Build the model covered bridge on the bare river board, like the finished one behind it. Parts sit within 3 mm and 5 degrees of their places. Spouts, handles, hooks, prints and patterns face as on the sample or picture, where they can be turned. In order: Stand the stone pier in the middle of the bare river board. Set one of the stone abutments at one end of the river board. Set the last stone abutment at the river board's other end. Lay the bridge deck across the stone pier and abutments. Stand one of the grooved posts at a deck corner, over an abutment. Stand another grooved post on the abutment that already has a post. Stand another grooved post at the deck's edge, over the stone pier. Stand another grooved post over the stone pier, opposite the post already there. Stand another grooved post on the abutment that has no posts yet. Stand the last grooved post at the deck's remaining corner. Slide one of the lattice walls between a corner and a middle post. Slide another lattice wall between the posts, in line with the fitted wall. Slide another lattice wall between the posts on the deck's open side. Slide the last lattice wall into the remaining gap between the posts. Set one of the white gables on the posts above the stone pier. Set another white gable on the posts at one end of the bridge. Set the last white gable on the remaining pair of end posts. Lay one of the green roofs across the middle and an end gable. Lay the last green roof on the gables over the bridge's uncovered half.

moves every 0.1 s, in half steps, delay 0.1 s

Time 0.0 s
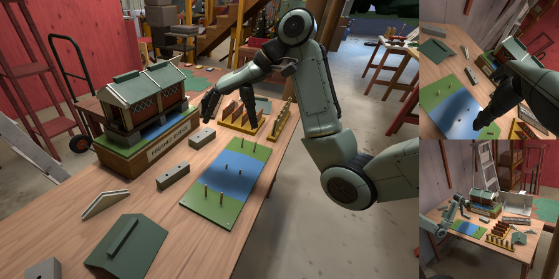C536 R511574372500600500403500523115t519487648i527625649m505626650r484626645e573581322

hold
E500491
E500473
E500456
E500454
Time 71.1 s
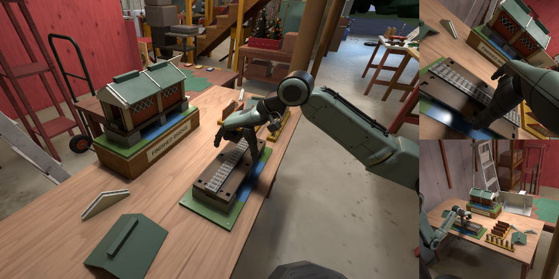C536 R518603374500600501414500552082t520487648i520625648m507553590r487548580e614573317

R516494516t500511501i500486502
R527490529t499511500i499487500
R538486541t499511500i499489500
R547482549t500511500i500489500
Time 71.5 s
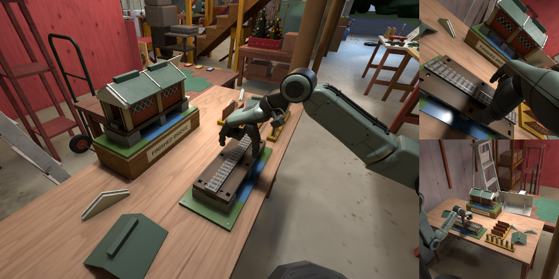C536 R521602377500600501414500552063t520499649i520610650m507553590r487548580e614573317

R550480555t500511500i500489500
R551480556t500511500i500489500
R554482557500500500500t500511500i500489500
R554480557t500510500i500489500
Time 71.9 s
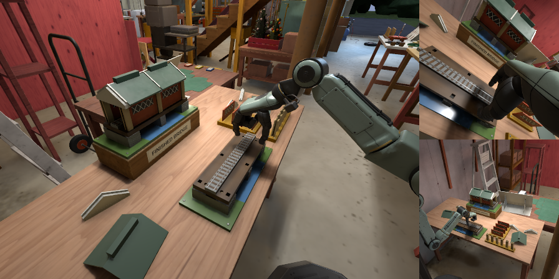C536 R532598389500600501414500551042t520513649i519596650m507553590r487548580e614573319

R552480558t500510500i501489500
R551480556499500498500t500510500i500495500
R553480556t500510500i500495500
R552480558t500500499
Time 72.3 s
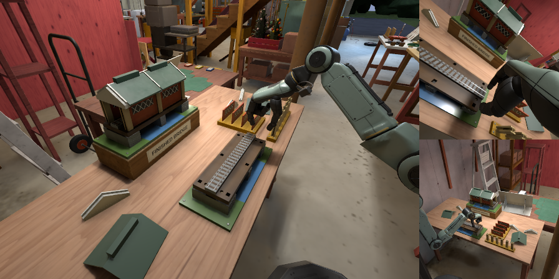C536 R544593402499600500414499551024t519525649i520584650m507552589r487548580e612573324

R551480556t501507498i502486497m500500498r500500498
R553480556t500501500i500498500m501500500r500501500
R554480557i500499500m500500501r500500501
R551484556t499501501i499504501r500500501
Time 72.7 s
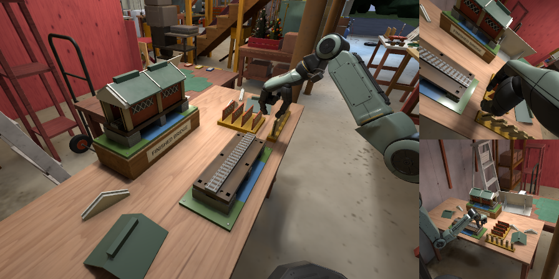C536 R556589415500600500414500551013t520532648i521576649m508552588r487548579e611572333

R549492553t500507498i501492498m500500499r500500499
R537512539t500501500i500501500m501500500r500500499
R521534523m501500500
R510538510t500498501i499505501m500500501r500500501
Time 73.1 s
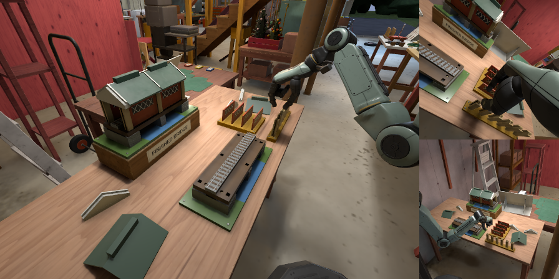C536 R566588426500600500414500551009t520535647i521575649m508552589r487549579e612570340

R504530503
R500516500
hold
hold
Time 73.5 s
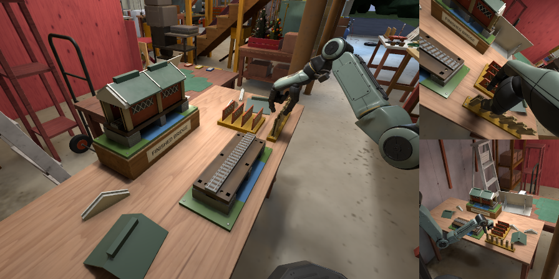C536 R568594427500600500414500551014t519533648i520580650m508552590r487549580e613570339

R497516499
R497536499t500502500i500499500
R499544498t500505500i500496500
R500542500t500505500
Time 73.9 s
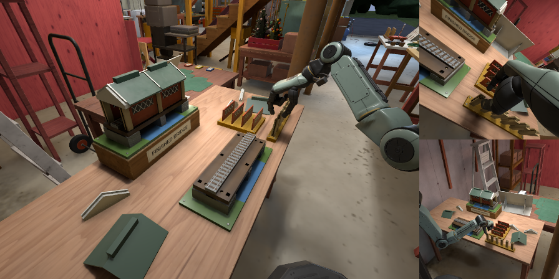C536 R567598427500600500414500551014t519533648i520580650m508552590r487549580e613571338

R500532500t500504500i500496500
R500520500t500504500i501496500
R499510498i501496500
Rt500504500i501496500
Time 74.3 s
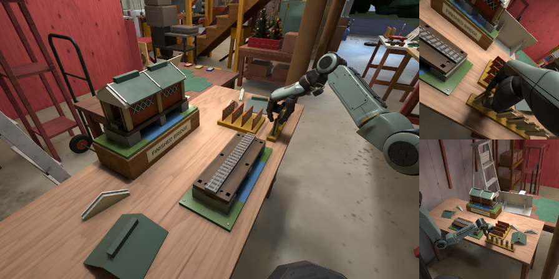C536 R567606427500600500414500551006t520538649i521575650m508552590r487549580e614571335

Rt500504500i500496500
Rt500505499i500495499m500500499r500500499
Rt501515494i502485494m500500497r500500497
Rt503526489i505475489m500499496r500500496
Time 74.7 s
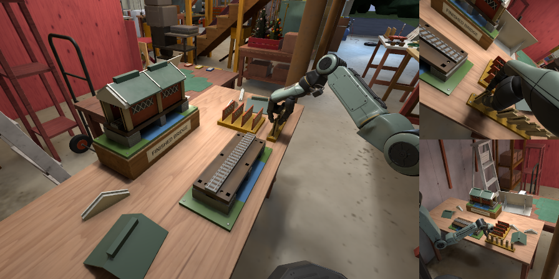C536 R567606427500600500414500551002t519541649i521572650m508552589r487549579e614571335

Rt503528488i505473488m500500496
Rt504528489m500500496r500500497
R500496500m500500496r500500497
R500480500m500500496r500500497
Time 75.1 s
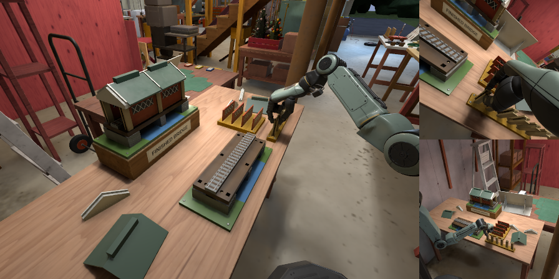C536 R567606427500600500414500551000t519543648i524571650m508552584r487549575e614571335

R500458500t505527489m500500496r500501497
R497432495m500500496r500501497
R490414490
R473414476t506527489m500501497r500501497
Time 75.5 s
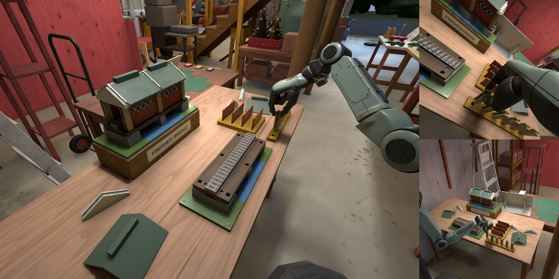C536 R567594427500600501414500552000t518543648i524571650m508552579r487550571e613571337

R457424458
R442444443
R432468434498502501500t507527489m500501499r500501498
R429486427
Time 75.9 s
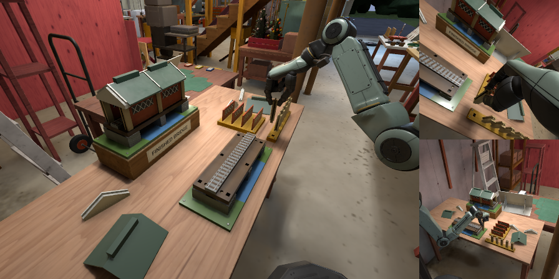C536 R556580416500600501414500552000t518543648i524571650m508553577r487551569e610570338

R428496425
R426500426
R426500426498502501500
R427500428
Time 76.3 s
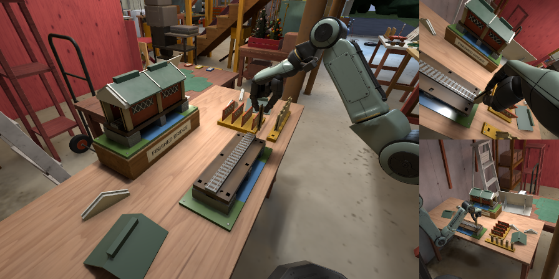C536 R540579400500600500415500553000t519543648i524571650m508554576r487551567e607571331

R427500428t508527489
R428500425
R428500425
R427500428
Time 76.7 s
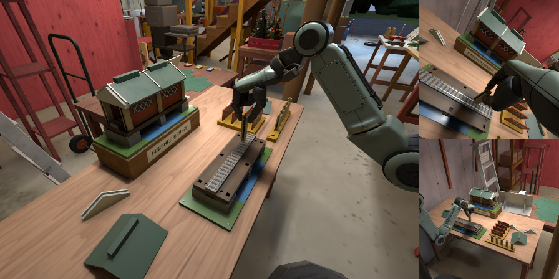C536 R523579383500600500415500553001t520543648i524571650m508554576r487551567e604572326

R427500428501502502500
R426500426
R426500426
R429500427498500501500
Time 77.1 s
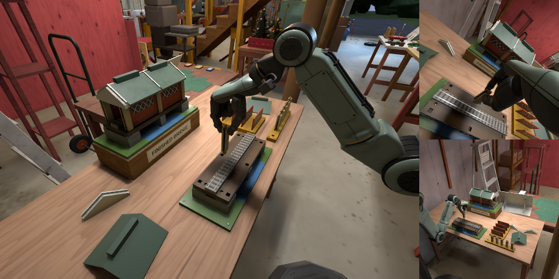C536 R506579367500600501416500554001t521543648i524571650m508554576r487551567e599571324

R430502429
R440516439
R454532452
R474538473
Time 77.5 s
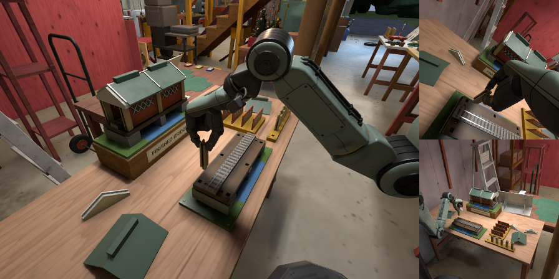C536 R492581352500600501416500554001t521543648i524571650m508554576r487551567e591569321

R492534493
R501522502
Rt508527489
hold
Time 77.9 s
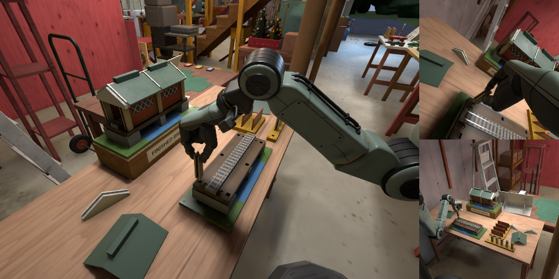C536 R490588350500600500416500554001t521543648i524571650m508554576r487551567e592570320

R500498500
hold
hold
R503502501503500501500
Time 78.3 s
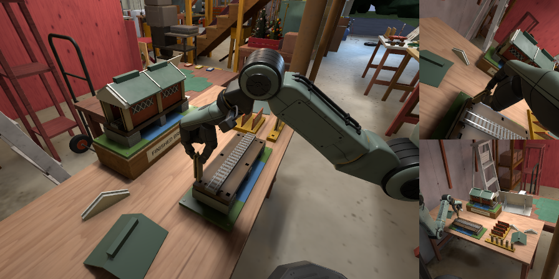C536 R490588350500600500416500554001t524542648i524571650m508554576r487551567e592570320

R504504500505500502500
R504504498505500502500t503528489
R504504498504500500500
R503508501503500501500
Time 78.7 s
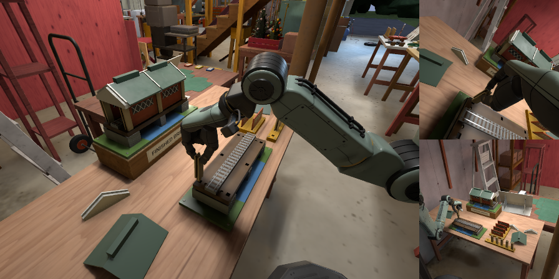C536 R490588350499600504416497554001t524542648i524571650m508554576r487551567e594570319

R501512502503500501500
R500512500
R502510499
R502506499
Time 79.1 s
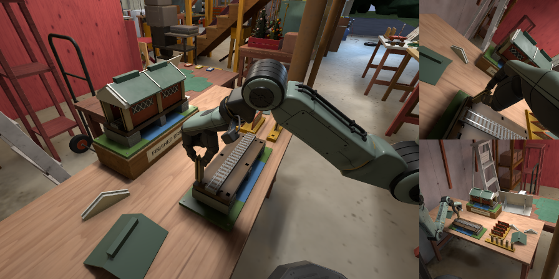C536 R490591350499600505416496554001t524542648i524571650m508554576r487551567e595571318

R500504500
hold
hold
hold
R500512500
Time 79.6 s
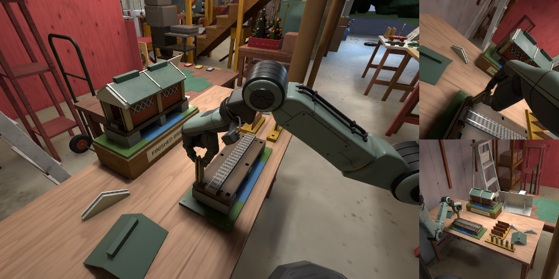C536 R490591350499600505416496554001t524542648i524571650m508554576r487551567e595571318

R500518500
R500522500
R500524500
R501520502
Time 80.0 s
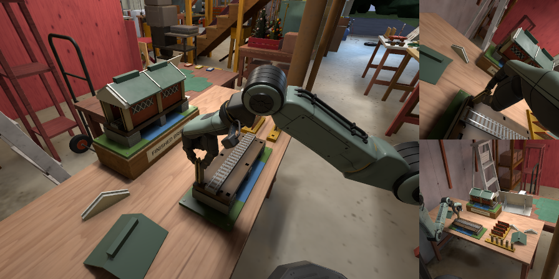C536 R490593350498600505416496554001t523542648i524571650m508554576r487551567e596571318

hold
R502512499
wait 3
R500512500499498498500
R500512500499496498500t503527489i502473488
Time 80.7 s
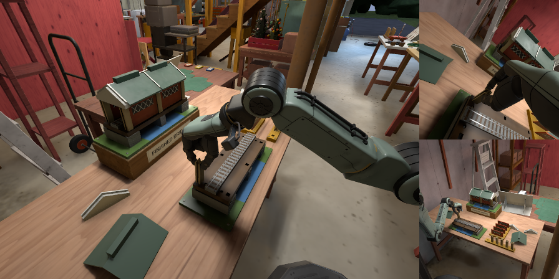C536 R490594350498600505416495554001t523543648i524571650m508554576r487551567e597571318

hold
R502512499500496500500
hold
R502512499499498498500
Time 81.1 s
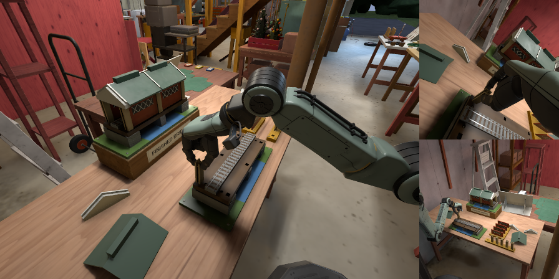C536 R490594350498600505415495552001t524543648i526571650m508554576r487551567e597571318

R500512500499496498500
hold
R502514499499496498500
hold
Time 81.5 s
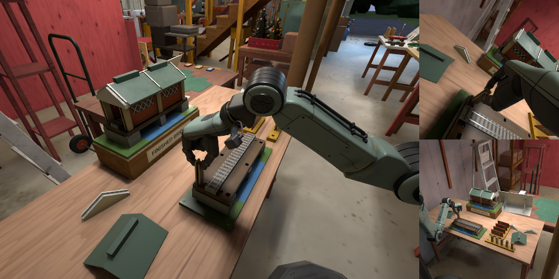C536 R490594350498600505414495551001t524543648i526571650m508554576r487551567e597571318

R502514499501496497500
hold
R501514497499496498500
hold
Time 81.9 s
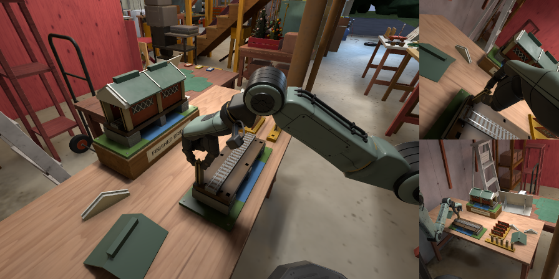C536 R490594350498600505413495549001t524543648i526571650m508554576r487551567e597571318

R502514499499496498500
hold
R502514499499496498500
hold
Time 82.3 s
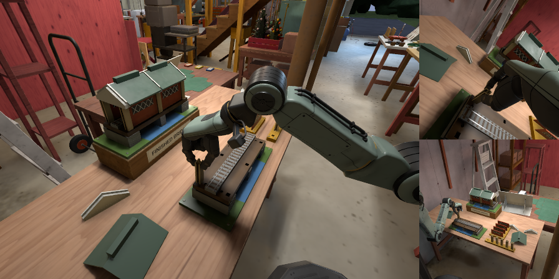C536 R490594350497600505412495547001t524543648i526571650m508554576r487551567e597571319

R502514499499496498500
hold
hold
hold
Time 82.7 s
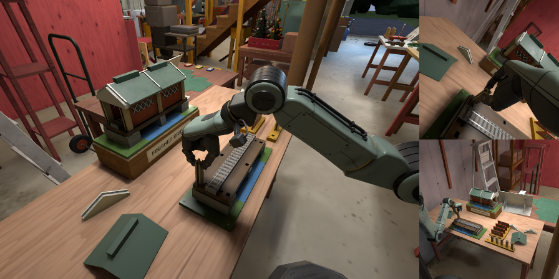C536 R490594350497600505411495545001t524543648i526571650m508554576r487551567e598571319

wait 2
R501508497t501514495i499485494
R501504497t499500500i500499500
R500502500t500499500i501500500
R500500500i501501500
Rt501500500
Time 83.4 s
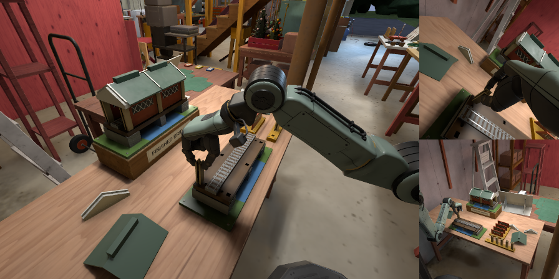C536 R490594350498600505411496545004t524540648i527573650m508554576r487551567e597571319

Ri500501500
Rt500495500i500504500m500500501r500500501
Rt498492500i499507500m500499506r500498506
Rt496492500i496506500m500498509
Rt496496500i495503500m500498509r500499506
R500496500m500500507r500499506
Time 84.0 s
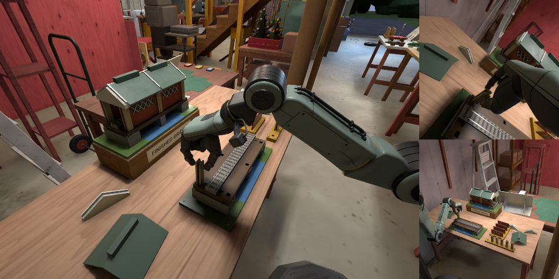C536 R490594350498600505411496545013t522533648i525579650m508553582r487550572e597571319

R500480500i498500500r500499506
R501460502i499500500m500500503
R506438506m500500502
R515426515r500500501
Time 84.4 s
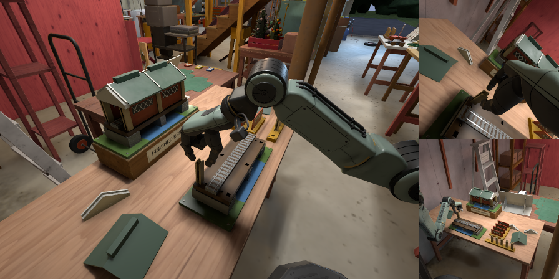C536 R491589350498600505411496545015t520532648i521580650m508552588r487548579e596571319

R536446537
R558476562499502498500
R570496574
R571504576499502498500
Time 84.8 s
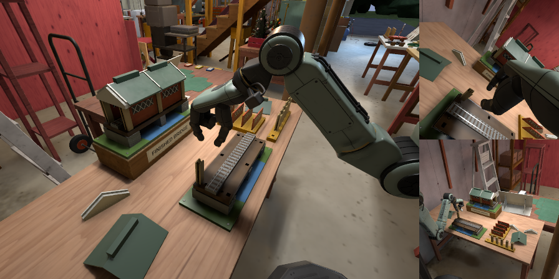C536 R498578358498600504411496545015t520532648i521580650m508552590r487548580e595570322

R571508576499502498500
R570508574499502498500
R570506574
R570506574500502500500
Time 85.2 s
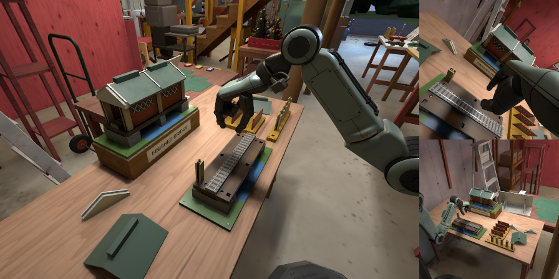C536 R514579375498600503411497546015t520532648i521580650m508552590r487548580e603572324

R570506574499504498500
R570506574
R567506573
R567506573500502500500
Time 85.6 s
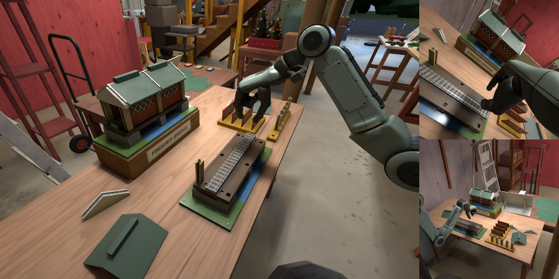C536 R530580391499600502412498548015t520532648i521580650m508552590r487548580e607572327

R570506574499504498500
R570506574
R568506575
R570506574501502497500
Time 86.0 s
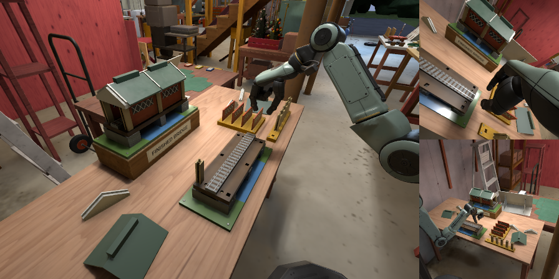C536 R545582408499600501413498549015t520532648i521580650m508552590r487548580e609571333

R570506574499502498500
R570506574499502498500
R570506574
R565510569499502498500
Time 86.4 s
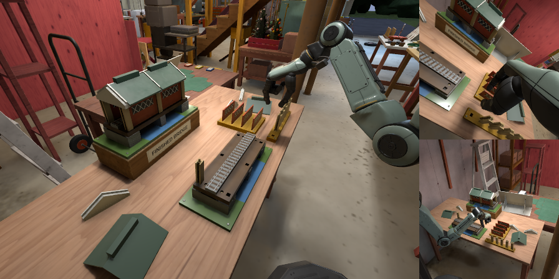C536 R561583425499600500413499550015t520532648i521580650m508552590r487548580e611569342

R553528556
R537544539502502499500
R518546520
R505536504
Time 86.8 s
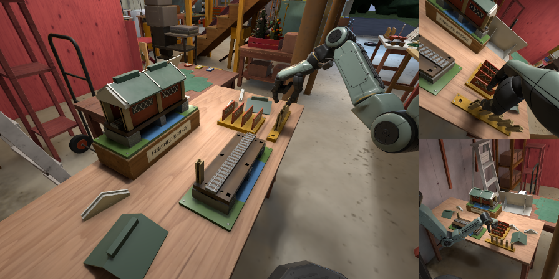C536 R573589437500600500414500551015t520532648i521580650m508552590r487548580e613567349

R499520498
hold
hold
hold
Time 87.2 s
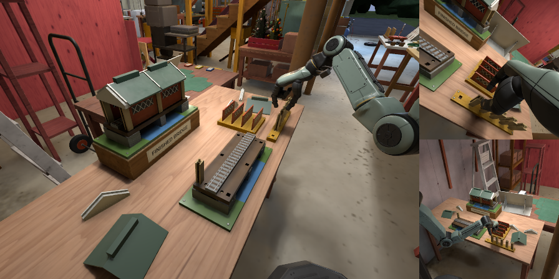C536 R574594438500600500414500551015t520532648i521580650m508552590r487548580e614568347

R500518500500502500500
R500536500499502498500t500501500i500498500
R500544500t500504500i500495500
R500542500i500495500
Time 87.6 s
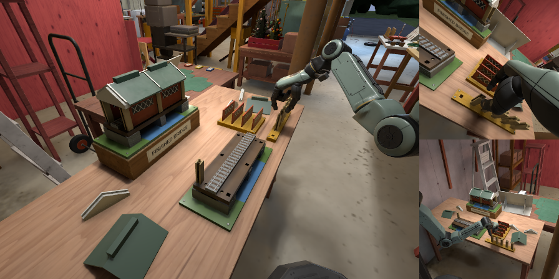C536 R574598438500600500414501552014t520532648i521580650m508552590r487548580e614568346

R500532500t499504500i500495500
R500522500t499503500i500495500
Rt500503500i501495500
Rt500503500i501494500
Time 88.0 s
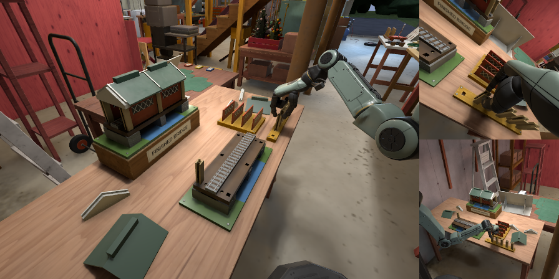C536 R574606438501600500414501552007t519537648i521574650m508552590r487548580e614569344

Rt500504500i501494500
Rt501504499i501494498
Rt502516495i503484494m500500497r500500497
Rt503526490i504475488m500499496r500500496
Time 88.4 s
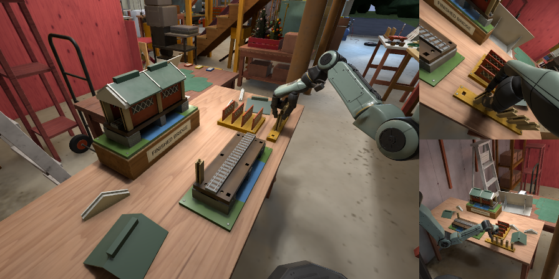C536 R574606438501600500414501552003t519538649i522570651m508552590r487548580e614569344

Rt504529488i505473487
Rt504529489i502472487m500500496r500500497
R499496498m500500496r500500497
R499478498t506529489m500500496r500500497
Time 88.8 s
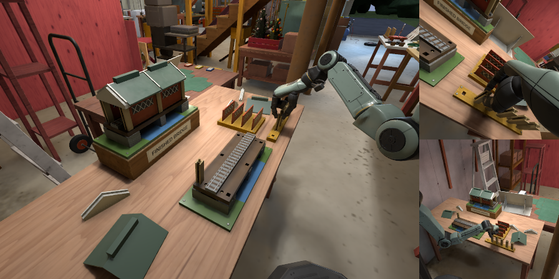C536 R574606438501600500414501552000t518540648i523568650m508552585r487548575e614569344

R499456498t507529489m500500496r500501497
R492434489m500500496r500501497
R481422469
R464438442498502501500m500500497r500501497
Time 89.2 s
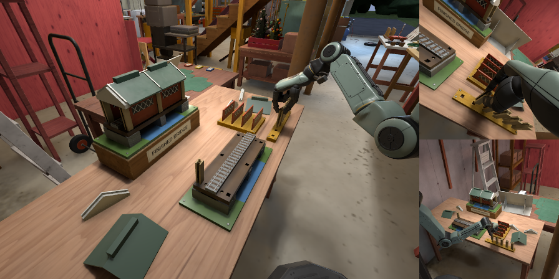C536 R573597437501600500414500552001t518540648i522568650m508552580r487549572e614568345

R448462421
R442478411m500501498r500501498
R442486409500500500500
R442488409t508529489m500502499r500501499
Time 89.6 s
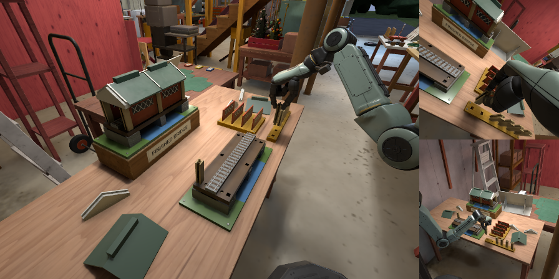C536 R563587421500600500415500553001t518540648i522568650m508552577r487550569e612571337

R442488409
R442488411498500501500
R442488411
R442488411498502501500
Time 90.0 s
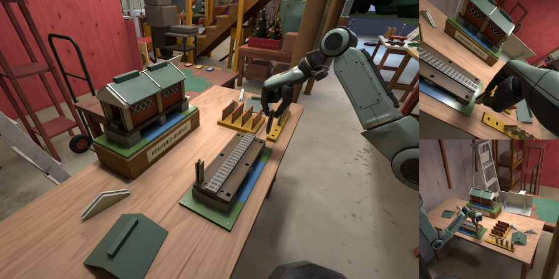C536 R550584401501600501415500553002t518540648i522569650m508554576r487551568e612573325

R443488408
R443488408
R442486411
R443486412499500503500
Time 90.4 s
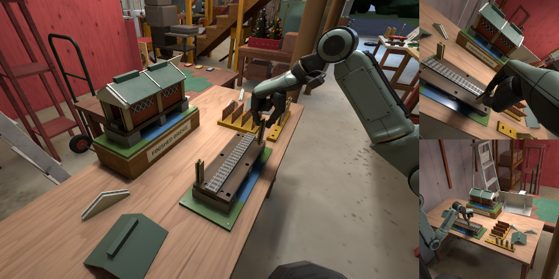C536 R537581380501600501416500554002t518540648i522569650m508554576r487551568e614573318

R444488414
R443488412498500501500
R442488411
R442490411498500501500t509529489
